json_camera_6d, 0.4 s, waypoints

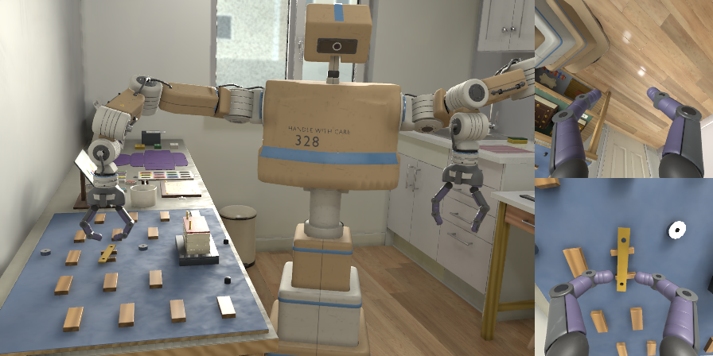R -409 161 1305, -4 97 23, 100 2 8, 28, tips 0 -23 131, 0 22 131. L 461 109 1237, -3 97 22, 80 16 -58, 68, tips 0 43 146, 0 -42 147. Base. Camera 518, 3 -97 -22
{"right": {"position": [-0.409, 0.161, 1.305], "rotation": [-0.074, -0.228, 0.971, 0.997, 0.018, 0.081], "gripper": 0.028, "thumb": [0.000, -0.023, 0.131], "index": [0.000, 0.022, 0.131]}, "left": {"position": [0.461, 0.109, 1.237], "rotation": [0.600, -0.157, 0.785, 0.800, 0.159, -0.579], "gripper": 0.068, "thumb": [0.000, 0.043, 0.146], "index": [0.000, -0.042, 0.147]}, "base": [0.000, 0.000, 0.000]}

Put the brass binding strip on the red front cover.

{"right": {"position": [-0.412, 0.192, 1.311], "rotation": [-0.074, -0.228, 0.971, 0.997, 0.017, 0.080], "gripper": 0.028, "thumb": [0.000, -0.022, 0.131], "index": [0.000, 0.022, 0.131]}, "left": {"position": [0.461, 0.109, 1.237], "rotation": [0.600, -0.156, 0.785, 0.800, 0.160, -0.579], "gripper": 0.068, "thumb": [0.000, 0.042, 0.146], "index": [0.000, -0.043, 0.147]}, "base": [0.000, 0.000, 0.000]}
